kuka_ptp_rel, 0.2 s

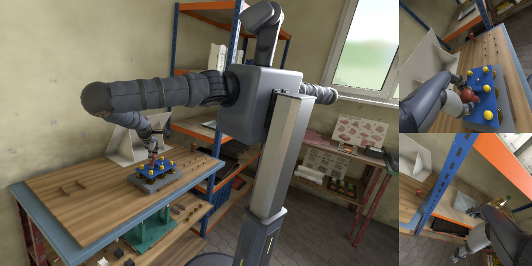R joints 100 107 -92 129 -100 63 -158, 391 -431 381, 0 0 -100, 100 5 0, 96, tips 15 -12 123, 21 106 124, 4 106 125, -13 107 122, -28 104 102. L joints 60 78 -98 122 54 -27 13, 393 259 156, 0 0 -100, -71 71 0, 28, tips 15 -25 124, 24 -69 125, 6 -68 125, -10 -42 56, -22 -42 51. Torso joints 867. Base. Camera -451 680 632, 72 -61 -33, -61 -79 12

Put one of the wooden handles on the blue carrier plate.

R: PTP_REL {A1 0.01, A2 -0.08, A3 0.04, A4 -0.01, A5 -0.01, A6 0.07, A7 0.07}
L: PTP_REL {A1 5.04, A2 -1.11, A3 -3.93, A4 -3.83, A5 23.15, A6 0.13, A7 -29.69}
L: GRIP(13.7)
